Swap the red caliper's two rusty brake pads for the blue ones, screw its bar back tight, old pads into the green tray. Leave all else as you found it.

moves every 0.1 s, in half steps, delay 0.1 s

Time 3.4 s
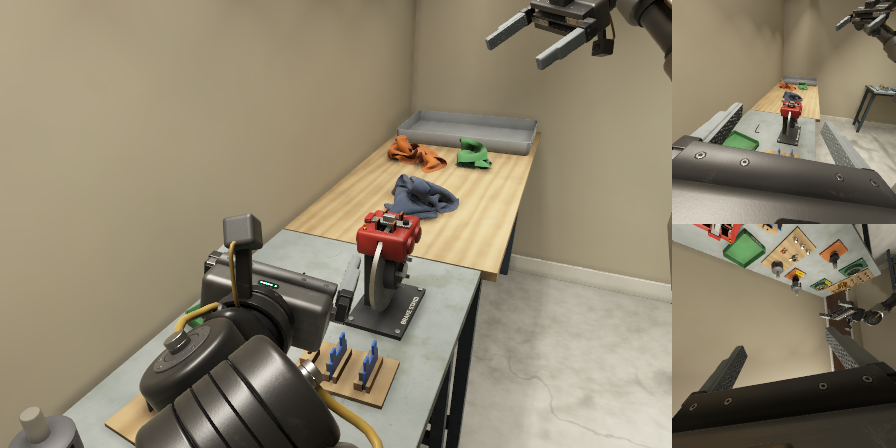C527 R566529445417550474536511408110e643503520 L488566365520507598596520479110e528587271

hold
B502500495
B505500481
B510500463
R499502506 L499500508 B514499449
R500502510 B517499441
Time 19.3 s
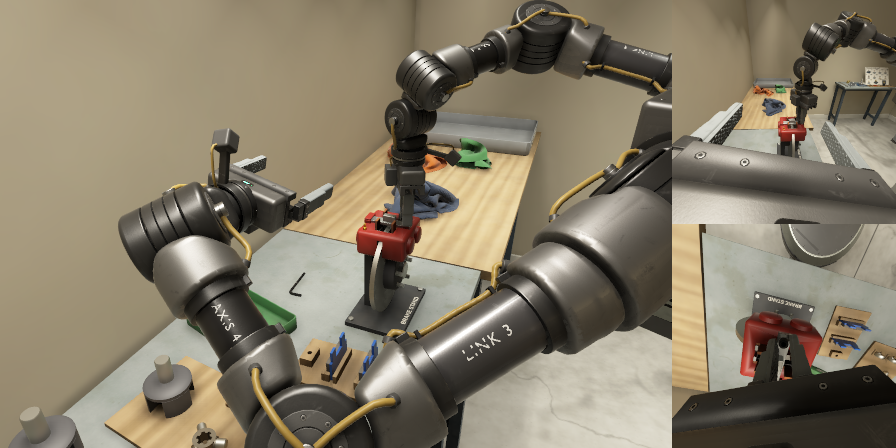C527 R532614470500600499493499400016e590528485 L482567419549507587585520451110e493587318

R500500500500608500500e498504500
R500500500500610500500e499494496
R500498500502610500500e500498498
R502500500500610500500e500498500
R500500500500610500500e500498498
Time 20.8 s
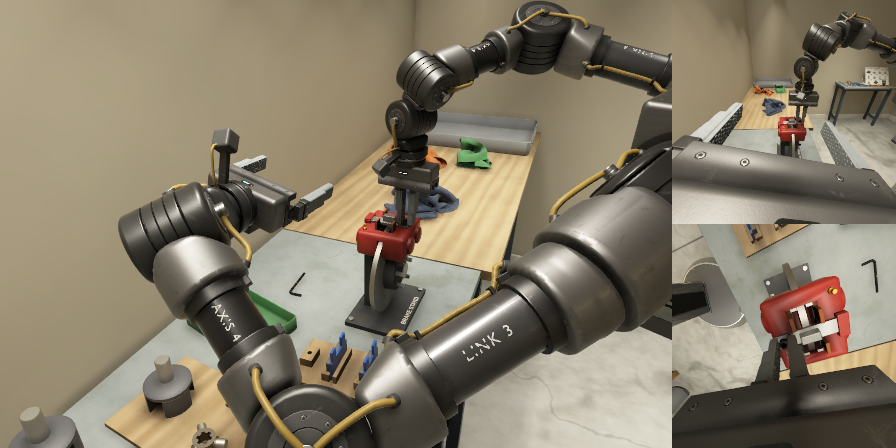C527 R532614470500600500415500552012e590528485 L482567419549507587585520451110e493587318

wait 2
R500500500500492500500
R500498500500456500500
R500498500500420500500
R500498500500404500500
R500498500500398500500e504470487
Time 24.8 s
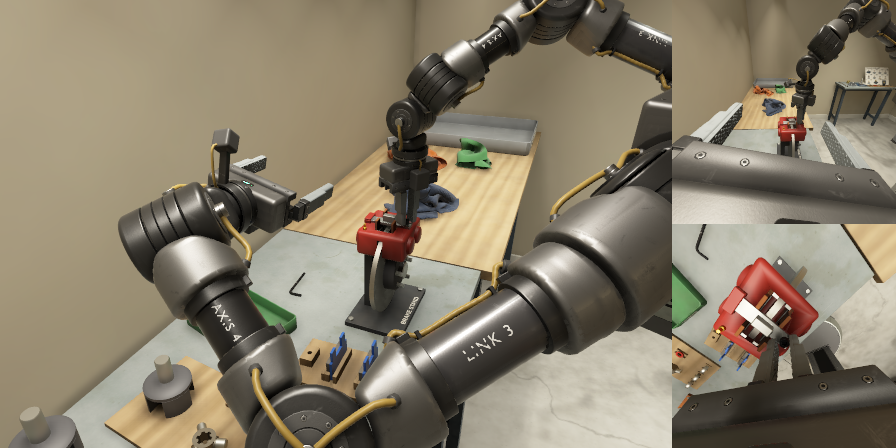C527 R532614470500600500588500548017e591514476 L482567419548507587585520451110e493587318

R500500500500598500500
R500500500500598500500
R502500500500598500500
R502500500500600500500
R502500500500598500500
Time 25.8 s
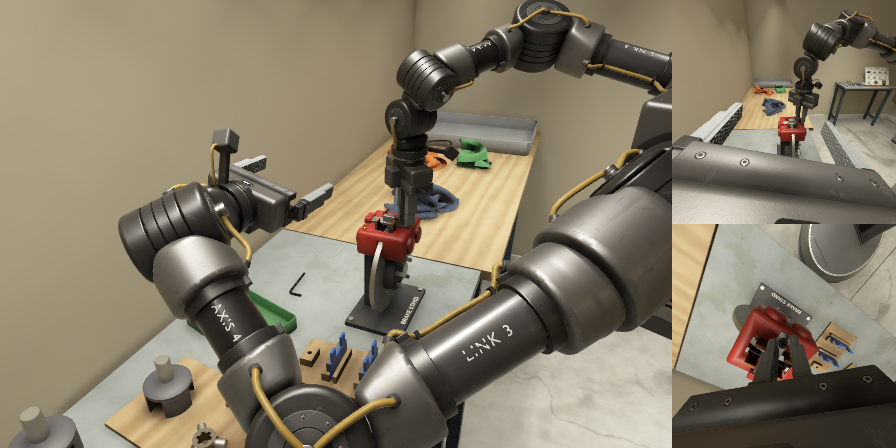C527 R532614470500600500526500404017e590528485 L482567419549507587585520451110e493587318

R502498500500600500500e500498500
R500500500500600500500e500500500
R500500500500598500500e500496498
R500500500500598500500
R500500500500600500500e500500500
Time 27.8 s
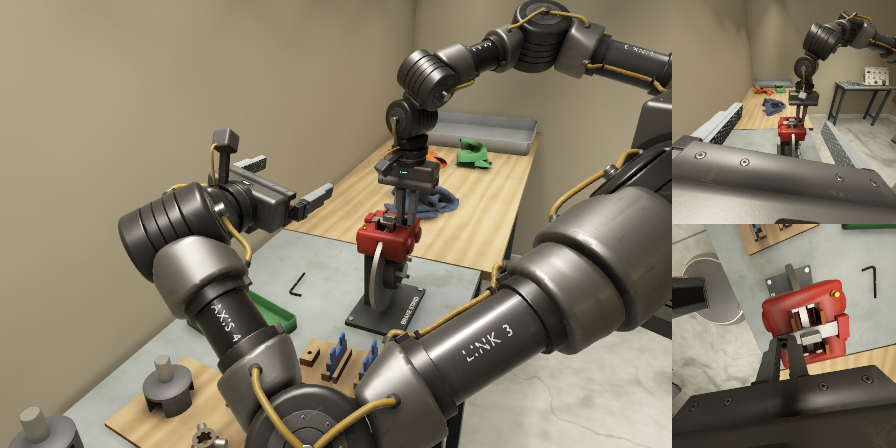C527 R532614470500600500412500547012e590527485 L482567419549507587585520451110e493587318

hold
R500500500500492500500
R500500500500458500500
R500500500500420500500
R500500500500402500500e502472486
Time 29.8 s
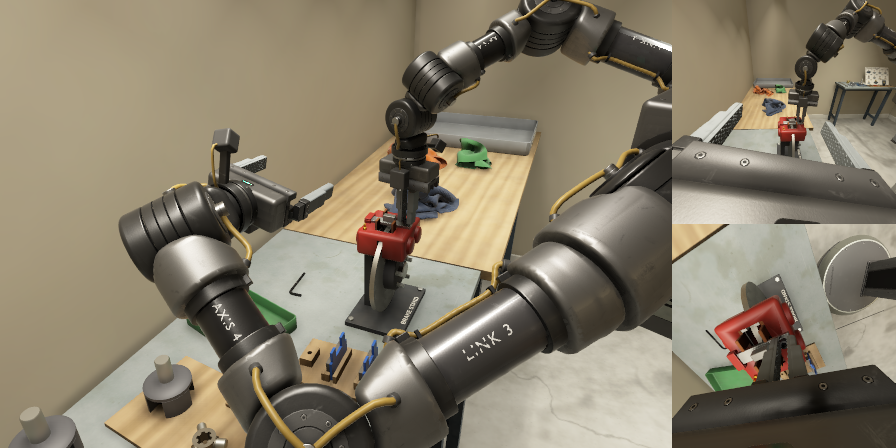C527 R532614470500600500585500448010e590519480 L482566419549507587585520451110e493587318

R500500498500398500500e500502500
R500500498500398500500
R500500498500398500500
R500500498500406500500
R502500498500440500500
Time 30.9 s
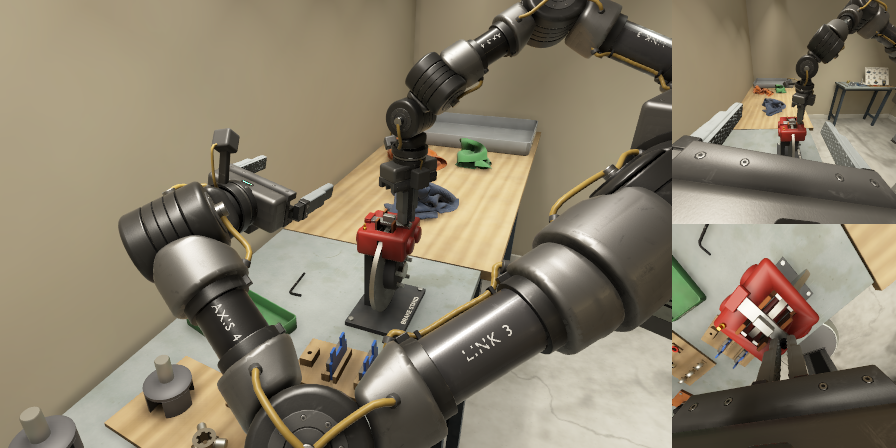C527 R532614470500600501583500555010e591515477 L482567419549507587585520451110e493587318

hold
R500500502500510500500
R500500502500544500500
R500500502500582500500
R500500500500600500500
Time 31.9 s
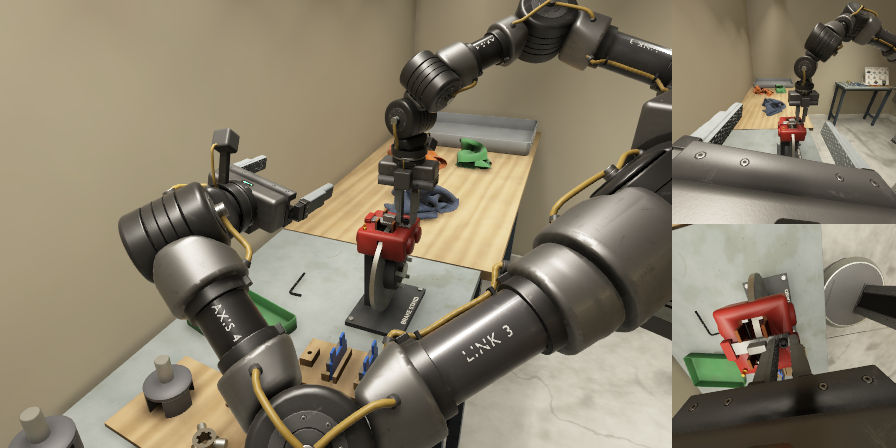C527 R532614470500600500587500451016e590523483 L482567419549507587585520451110e493587318

R500500500500602500500
R500500502500602500500e499512506
R500500502500602500500e500498500
R502500500500600500500
R502500498500602500500e500502502
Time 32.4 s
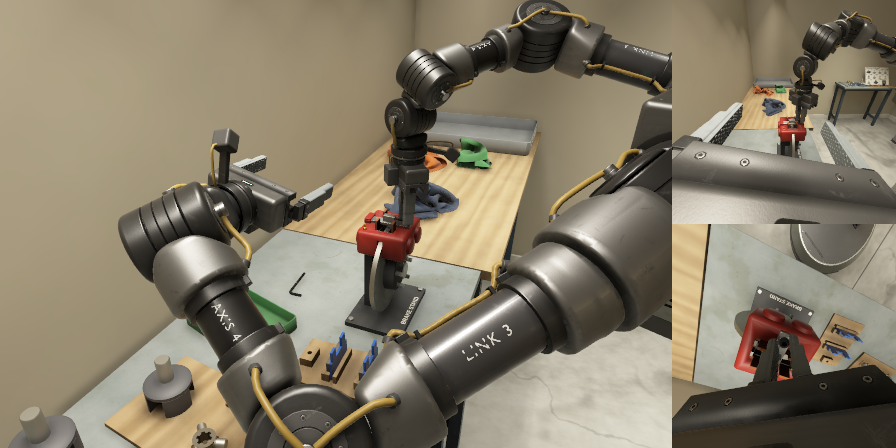C527 R532614470500600499510499400016e590527485 L482567419549507587585520451110e493587318

R502500500500602500500e499492496
R500498500500602500500
R500500500500602500500e498504500
R500500500500602500500e500496498
R500498500500602500500e500496498
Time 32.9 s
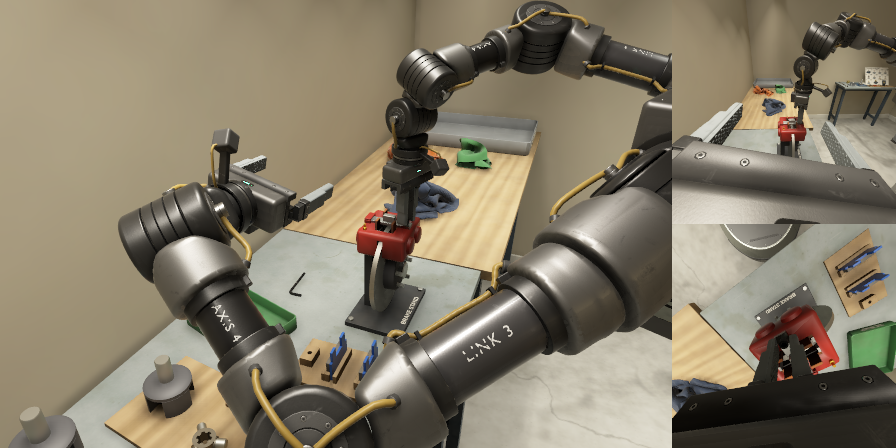C527 R532614470500600499424499435016e590528485 L482566419549507587585520451110e493587318

R502500500500602500500e500500500
R502500500500602500500e500496498
R500500500500600500500
R500500500500594500500e500498498
R502500502500558500500
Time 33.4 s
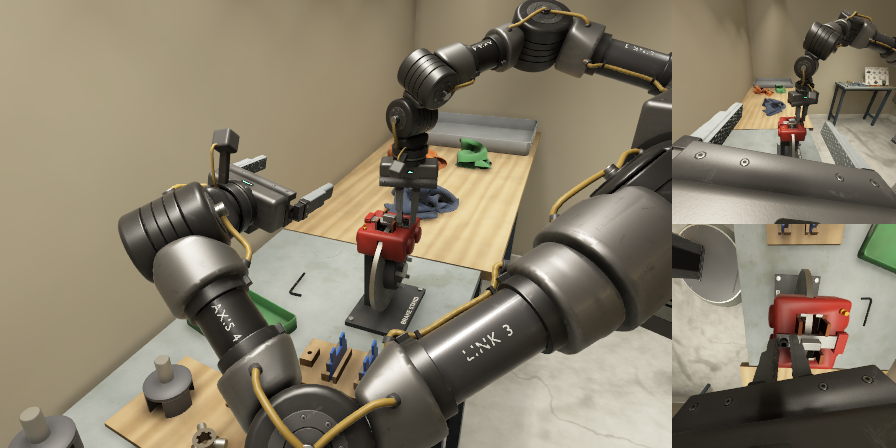C527 R532614470499600500403499526016e590528485 L482566419549507587585520451110e493587318

R502498500500522500500
hold
R500500500500500500483
hold
hold
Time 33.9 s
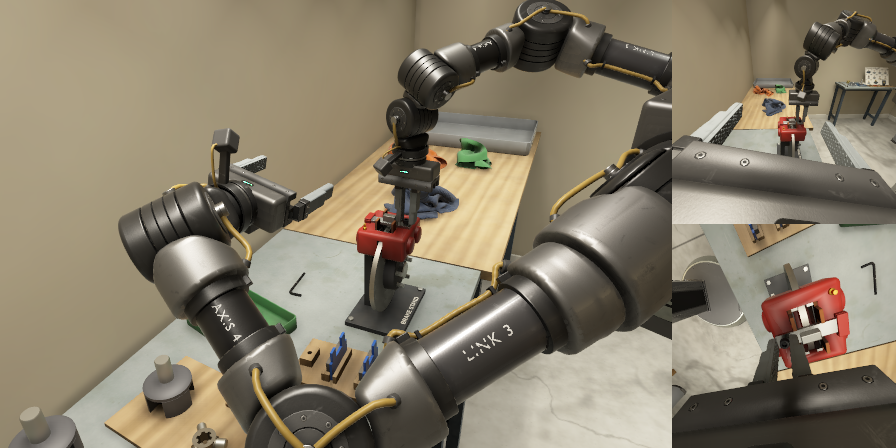C527 R532614470499600500414499550016e590527485 L482567419549507587585520451110e493587318

hold
hold
hold
R500500500500492500500
R500500500500456500500
R500500500500420500500
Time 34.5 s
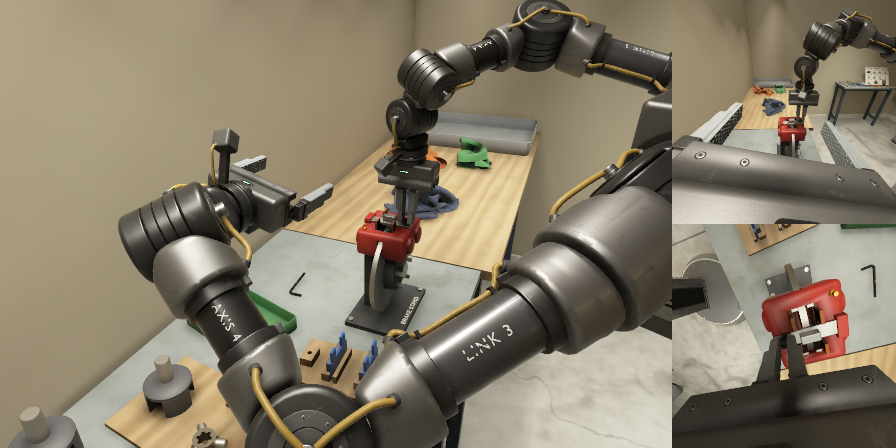C527 R532614470500600500410500544010e590527485 L482567419549507587585520451110e493587318

R500500500500404500500e502472486
R500500500500398500500
R500500500500400500500
R500500500500398500500
R500500500500398500500e500488490
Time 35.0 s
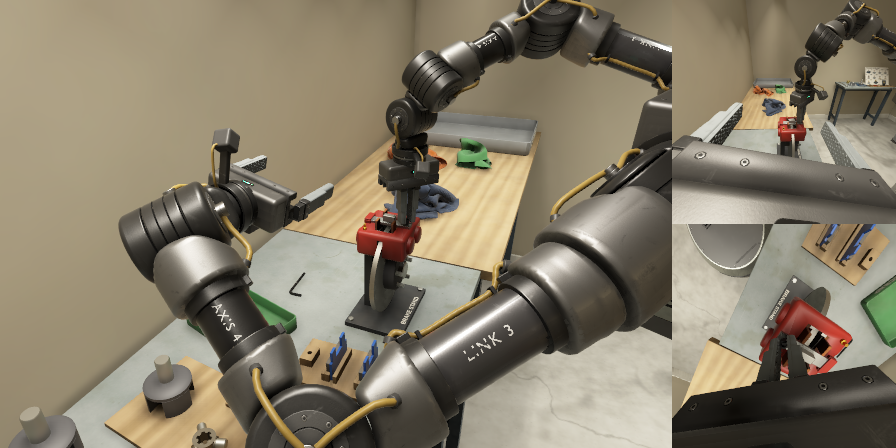C527 R532614470500600499410500456010e591521482 L482566419549507587585520451110e493587318

R500500500500398500500e500498498
R500500500500398500500e498502500
R500500500500400500500e500500500
R500500500500400500500e500500498
R500500500500398500500e500502500
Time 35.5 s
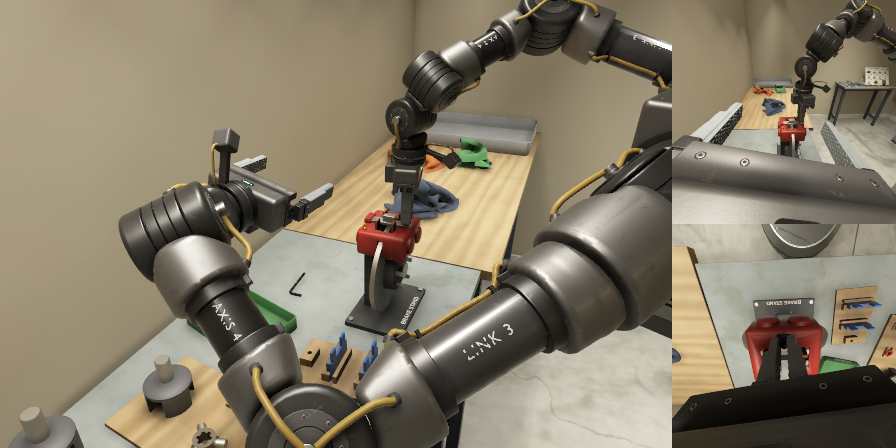C527 R532614470500600500484500401010e591519481 L482567419549507587585520451110e493587318

R500500500500398500500e500504502
R500500498500400500500
R500500498500400500500e500498498
R500500498500400500500e498504502
R500500500498398500500e501502504
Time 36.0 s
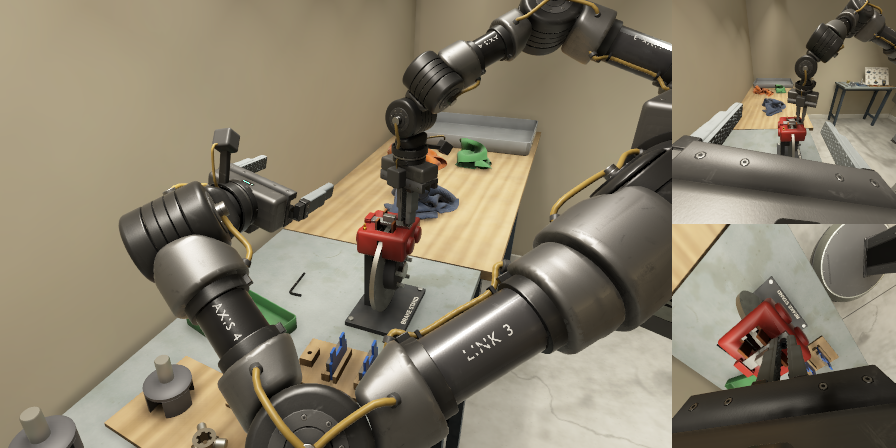C527 R532613470500600500572500431010e590519480 L482566419549507587585520451110e493587318

R500500500498400500500e500500500
R500500498500398500500e500502500
R500500498500398500500
R500500498500398500500
R502498498500408500500
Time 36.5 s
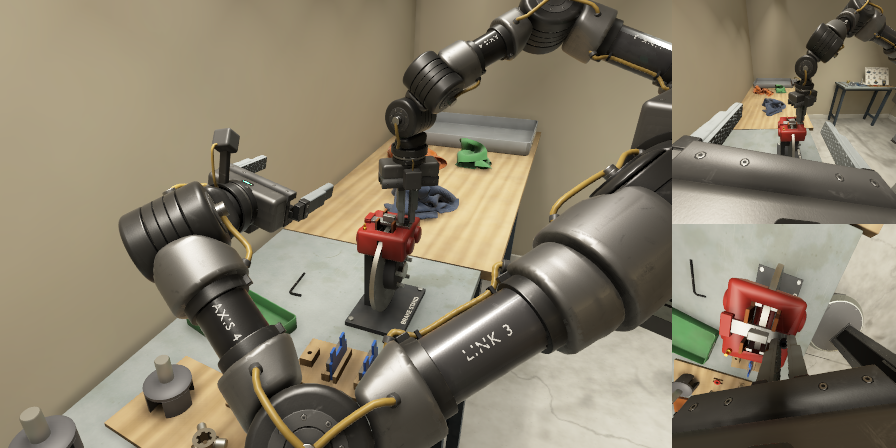C527 R532613470500600500598500519010e590518480 L482566419549507587585520451110e493587318

R502498498500442500500
R500496498
R502494500
R502494500
hold
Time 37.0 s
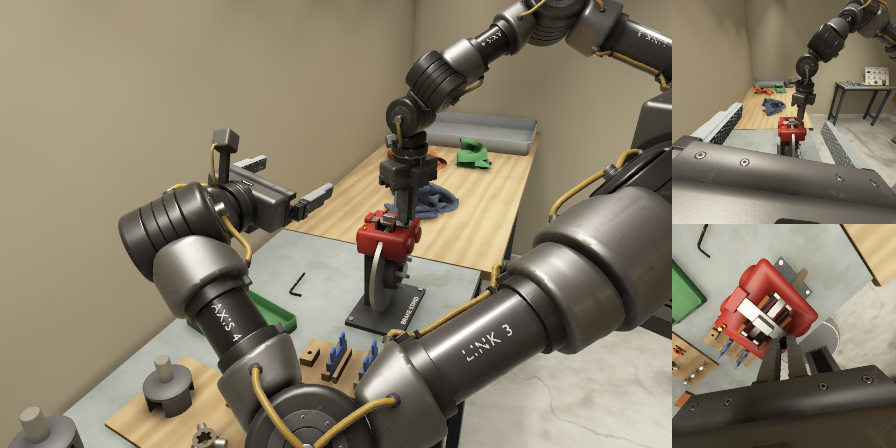C527 R532613470500600500585500552010e591515477 L482567419549507587585520451110e493587318

R500498500500500500500
hold
hold
R500480502 L503512534491482495460
R503460504500502502500 L506526568482462489460
R507452521503508508500 L513532585477450485460
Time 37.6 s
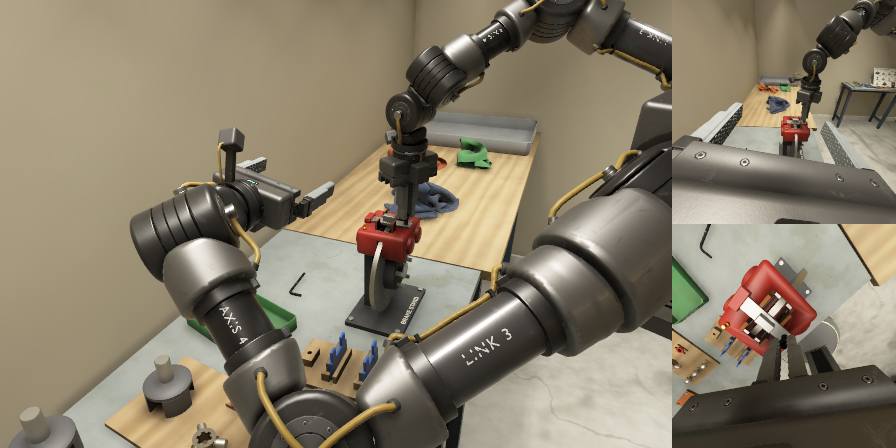C527 R532609470500600500585500552010e591514477 L482569424541510591589516458103e493589318

R515456542504514514500 L518534590474444486460
R521458568507522521500 L526534589474442486460
R525460585508526527500 L532536586475444484461
R528460591511528531500 L541536581475444484500
R526460589511528529500 L546534572475446486500
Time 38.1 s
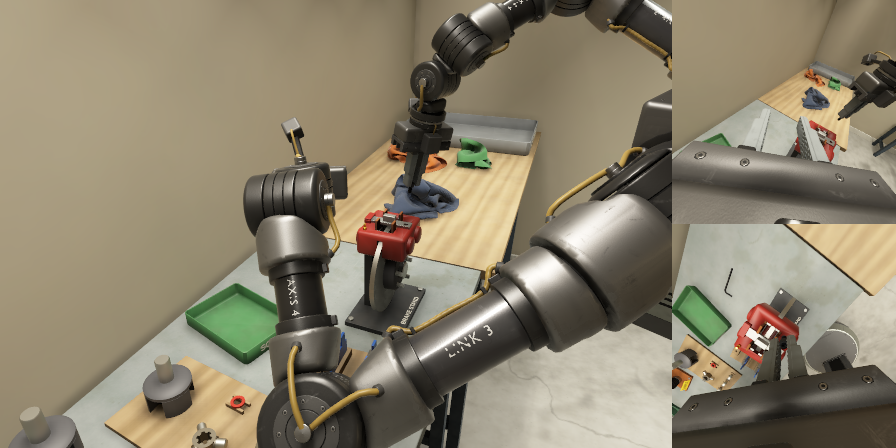C527 R537598486482598508592514536010e604504488 L489579447495530595600497506031e493597332

R520468566507522521500 L538522549480458491500
R514482540504514514500 L527512530487472494500
R509486529506510511500 L519510521491480493500e480438570
R506484527505508509500 L519510519491482495500e472408553
R509484529504510510500 L523512519491482495500e471376549
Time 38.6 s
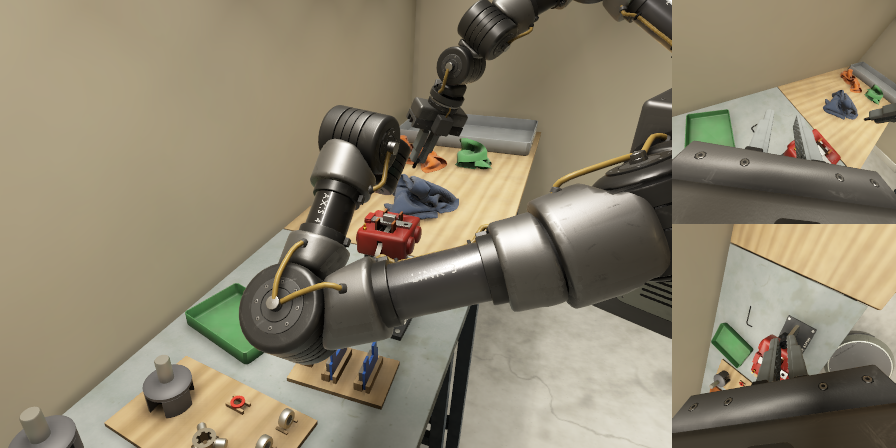C527 R541591501468593518593528522010e618499499 L497584459470544584592492537028e485586359

R511486533504510510500 L525512520491482493500e480356554
R513486532504510510500 L525514518491482493500e495344561
R511486531504510510500 L525514516489482494500e514340579
R509486529504508510500 L522512511489482494500e535344584
R509486529504508510500 L520512511489480494500e550362585
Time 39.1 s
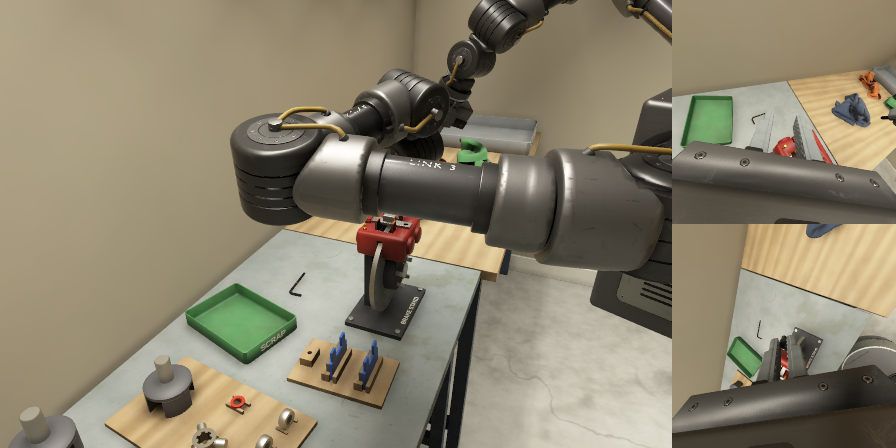C527 R543587509462589524592536514010e624497503 L504587464459552575584491553028e482547376

R511486529504510510500 L522512511489480494500e562388586
R511482533504510512500 L526512514489480494500e574402588
R516476550505516517500 L543518518485470492500e611400614
R521468568508522523500e551514541 L562524521480460489500e646408631
R529462583510524525500e558522546 L572528523478452487500e658430621
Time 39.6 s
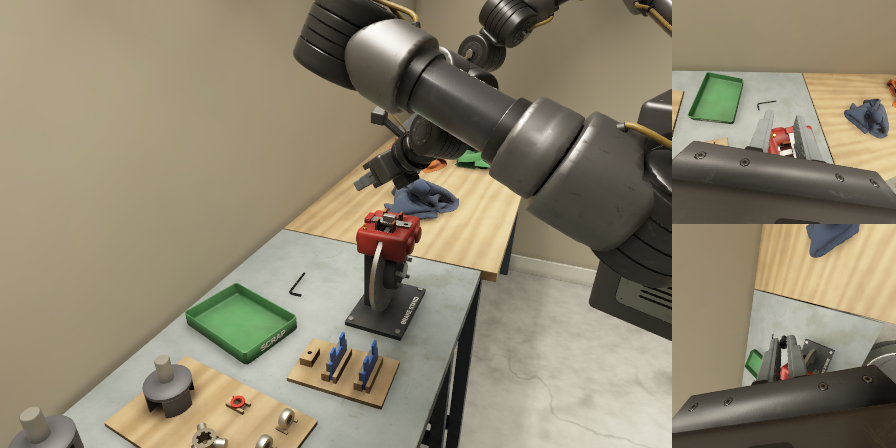C527 R546582520454582533588547505010e632496507 L512591468447562557569493572028e502516402

R534460590511526529500 L577532525478450487500e655454599
R529462581510526527500 L556540520482464491500e620482570
R520464566510524523500 L522546511491480493500e567504542
R508474539506516515500 L496538503e525510520
R500490514
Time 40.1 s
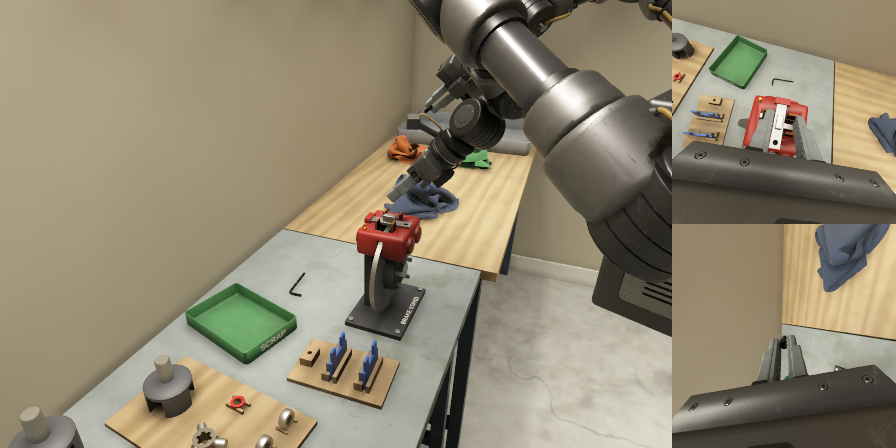C527 R554572541445567550574567491010e646500516 L525601473438573529542500591028e536506426

hold
hold
L504500501498500500500
hold
R498500498 L496504501500500500494
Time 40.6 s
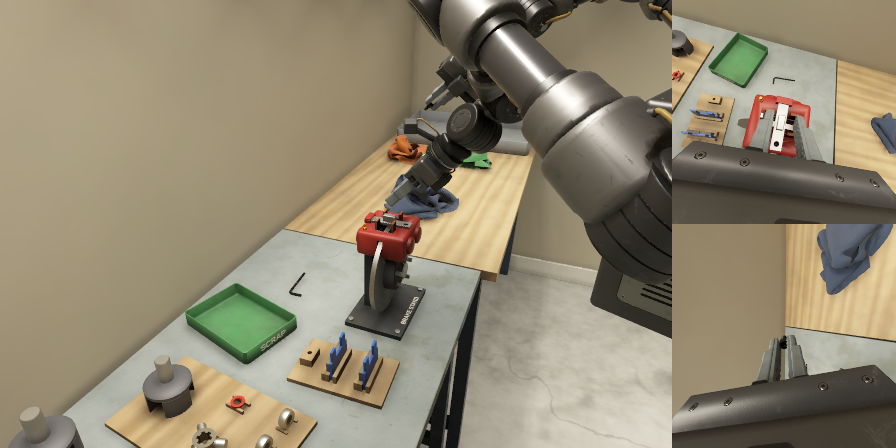C527 R554571542445566551573568491010e647500516 L525602473439574528542500591028e537507427

L490520504
L487534506
L489536508
L493530505
L496524503
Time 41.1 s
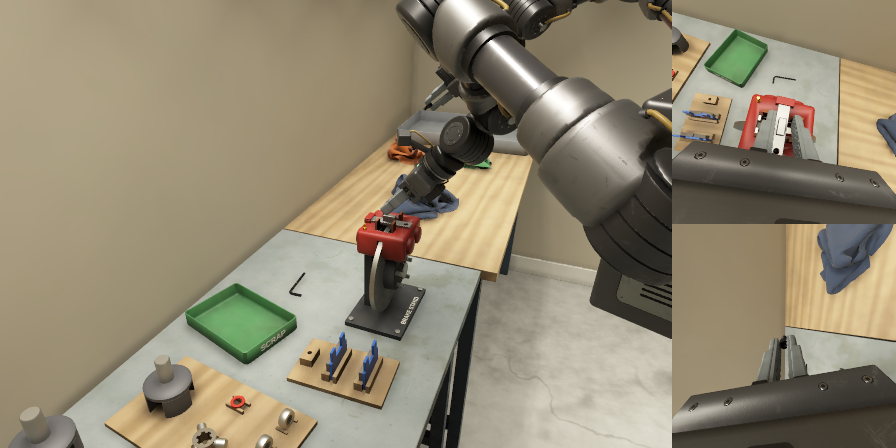C527 R554571542445566551573568491010e647500516 L522609475439574529542500591022e535512429

L496518501
L498510500
hold
L500500500
L500500500500500498478
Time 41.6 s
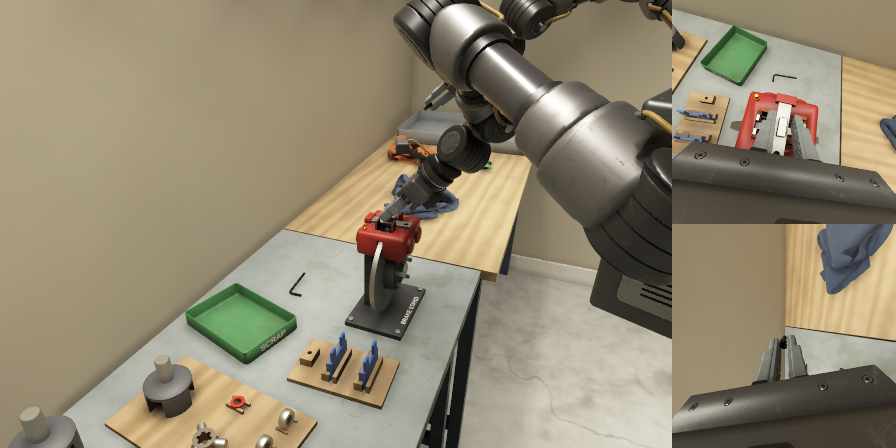C527 R554571542445566551573568491010e647500516 L522613475439574529543500590022e535516430

hold
hold
hold
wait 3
L504498497
L507498495
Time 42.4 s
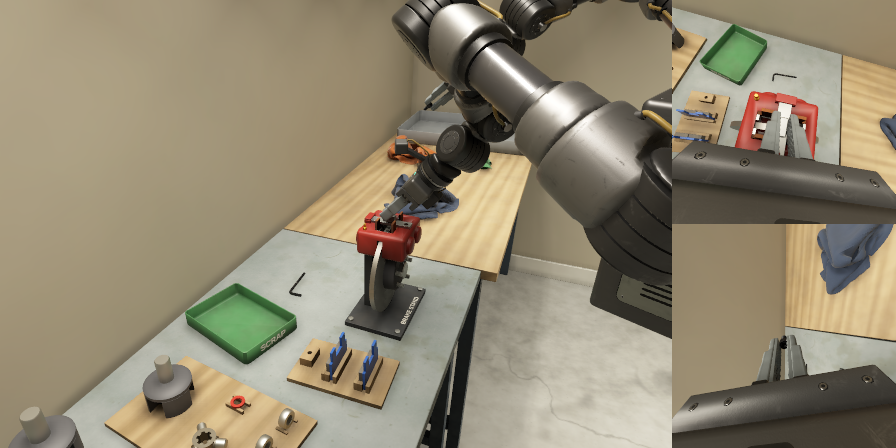C527 R554571542445566551573568491010e647500516 L522613475439574529543500591011e534515430

L509498495
L510498496
L510500496
L509498495
L506492497
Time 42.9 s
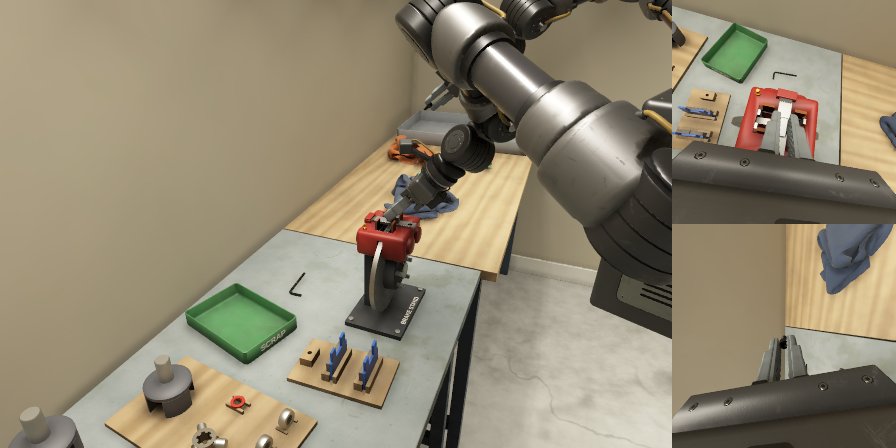C527 R554571542445566551573568491010e647500516 L524612474439574529542500591011e535515430

L502484500
L500476498
L500468498
L500462500
L500462500
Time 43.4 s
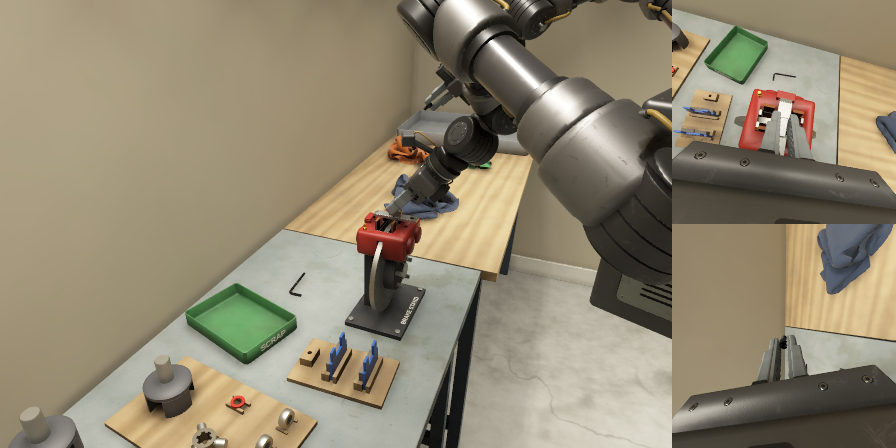C527 R554571542445566551573568491010e647500516 L524607474439574529543500591011e535511428

L500476498e509478491
L500492498e508490497
hold
hold
L468492513500506500500
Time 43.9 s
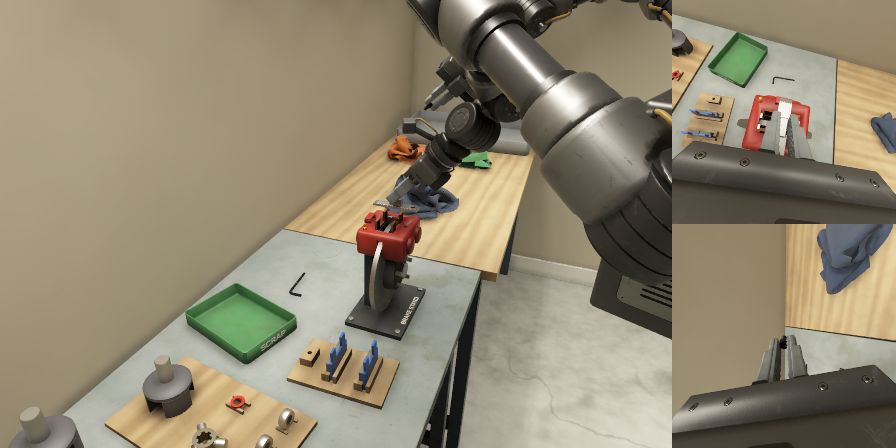C527 R554571542445566551573568491010e647500516 L525602474439574529543500590011e536507426

L436484528500512500500
L414480536500516500500
L407480537500516500500
L404482535502518500500e422520451
L406490533502518502500e420532452
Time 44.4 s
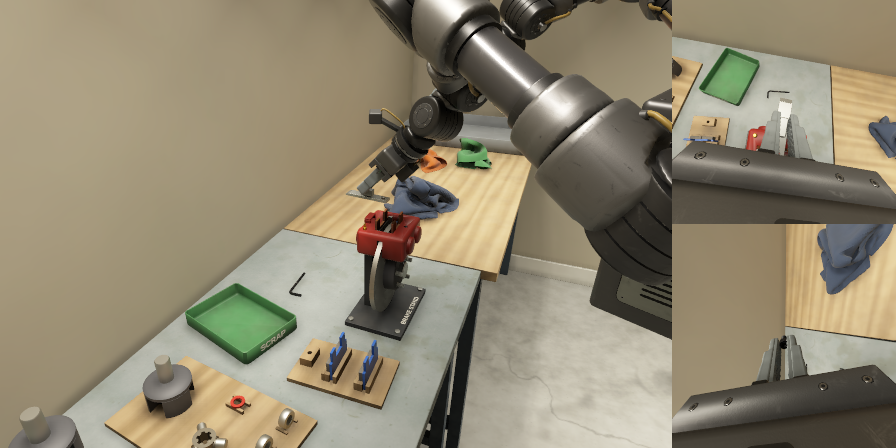C527 R554571542445566551573568491010e647500516 L508599481443575534551501586011e523507418

L407506527500520502500e417548450
L404522519500520500500e422554451
L408542508502520500500e425562449
L417558499502520500500e431570448
L424568492502518500500e442570452
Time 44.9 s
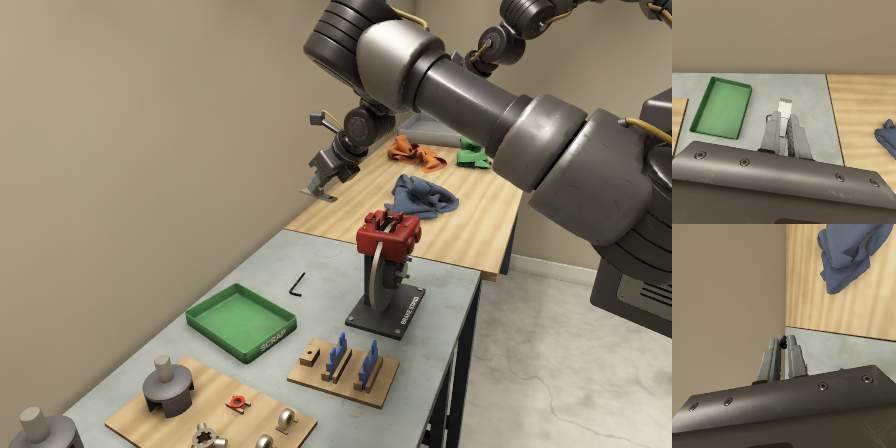C527 R554571542445566551573568491010e647500516 L482602487450575544566500575011e502520405

L431572486500518502500e448576451
L443580483500518502500e454578452
L456586478502518500500e463574457
L480592473502520500500e467578455
L503594467500520500500e473574458
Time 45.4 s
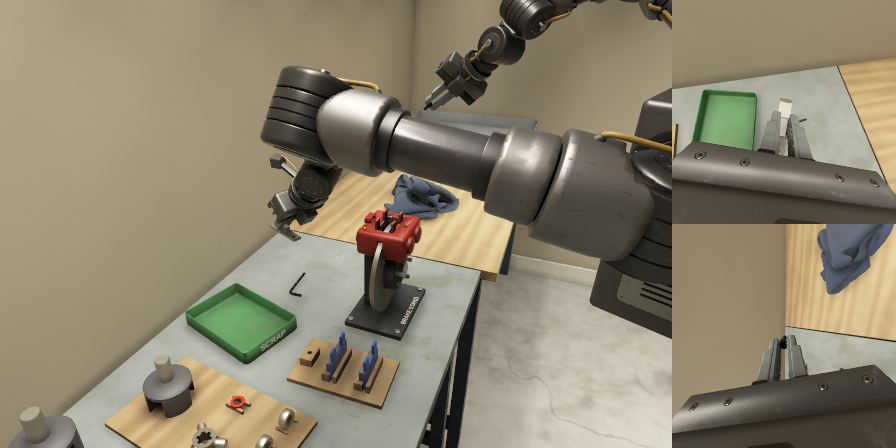C527 R554571542445566551573568491010e647500516 L465623483457574552577500563011e489540393

L527590463500520500500e480564461
Re500500500 L543582465502520500500e484566460
L553580463500518500500e488564461
L553576465500516500500e494552473
L544574473500512500500
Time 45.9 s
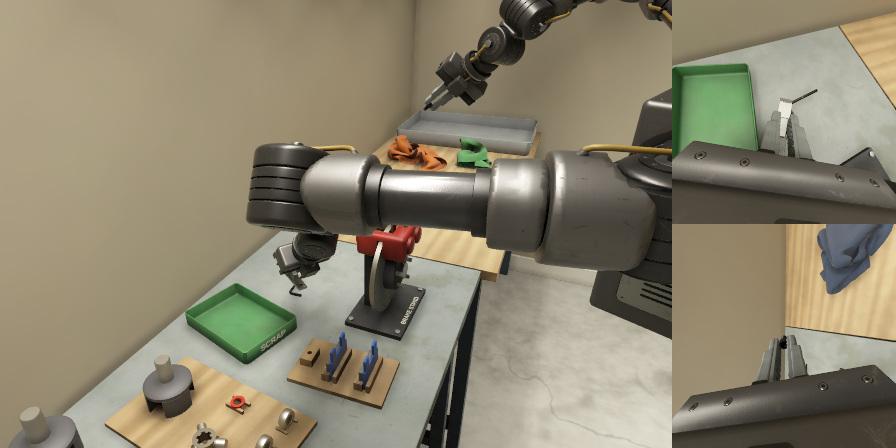C527 R554571542445566551573568491010e647500516 L472647474467574559588501548011e484559382

L531570481500508500500e504556489
L515562492e506558489
L503550495
L502534498
L502520500500502500515
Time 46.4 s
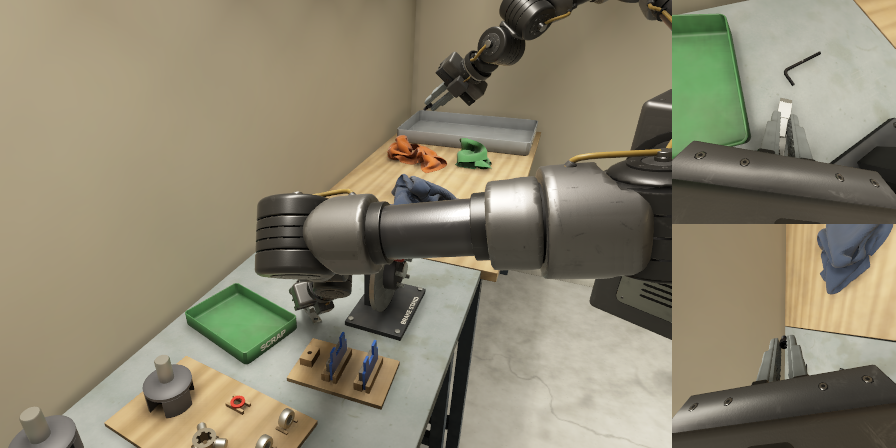C527 R554572542445566551573567491010e647500516 L479665469471574560591501542011e485573379

hold
L502502500
hold
hold
hold
L501470496
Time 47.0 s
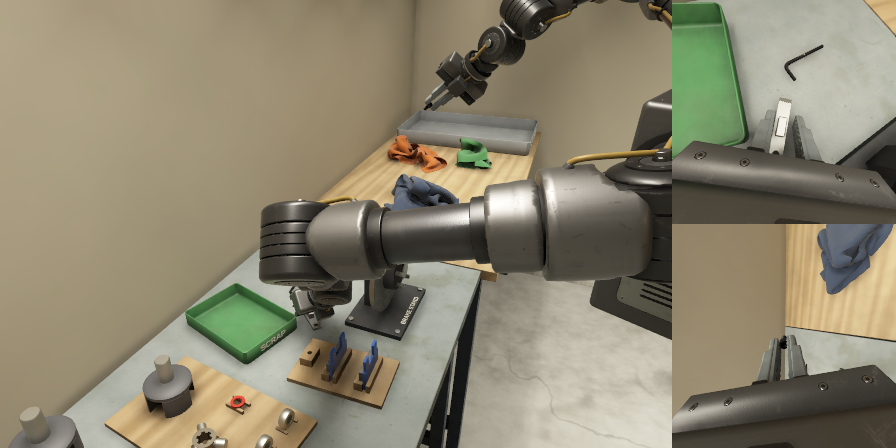C527 R554571542445566551573568491010e647500516 L479668470472574561591501542026e486574380

L501442492500498500540
L493426497502496500540
L485424506500494498540
L463420520500490498540
L449416534500484500527
